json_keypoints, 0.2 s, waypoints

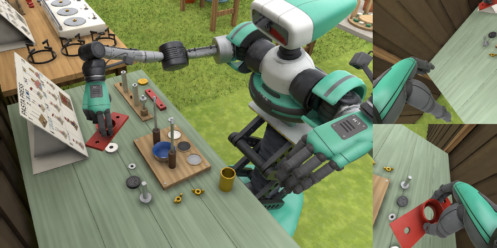R 687 -124 985, 0 -1 -100, 33 94 -1, 51, tips 15 13 124, 24 79 125, 6 80 125, -10 42 56, -22 42 51. L 460 398 1185, 0 0 -100, -95 30 0, 96, tips 15 12 123, 21 -106 124, 4 -106 125, -13 -107 122, -28 -104 102. Base. Camera 836 561 1592, -40 -63 -67, -86 51 3
{"right": {"points": [687.2, -123.3, 1104.9, 674.8, -157.7, 985.2, 698.6, -90.7, 984.6], "thumb": [15.0, 13.4, 124.4], "index": [23.8, 79.3, 125.4], "middle": [5.9, 79.5, 124.8], "ring": [-10.5, 42.2, 56.1], "little": [-21.9, 41.7, 51.3]}, "left": {"points": [459.9, 398.0, 1304.9, 404.4, 415.2, 1185.0, 515.0, 380.2, 1184.9], "thumb": [15.1, 12.0, 123.1], "index": [21.1, -105.7, 124.2], "middle": [4.0, -106.2, 125.3], "ring": [-12.5, -106.9, 121.5], "little": [-28.1, -104.4, 102.2]}, "base": [0.0, 0.0, 0.000]}

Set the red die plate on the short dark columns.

{"right": {"points": [660.3, -117.7, 1143.4, 655.2, -146.3, 1023.6, 664.5, -91.0, 1023.1], "thumb": [16.0, 31.1, 122.1], "index": [22.6, 69.9, 124.4], "middle": [6.0, 71.0, 122.9], "ring": [-10.7, 42.4, 55.8], "little": [-21.3, 40.8, 52.1]}, "left": {"points": [458.9, 398.1, 1305.2, 403.5, 415.3, 1185.2, 514.1, 380.3, 1185.2]}, "base": [-0.1, -0.1, 0.000]}
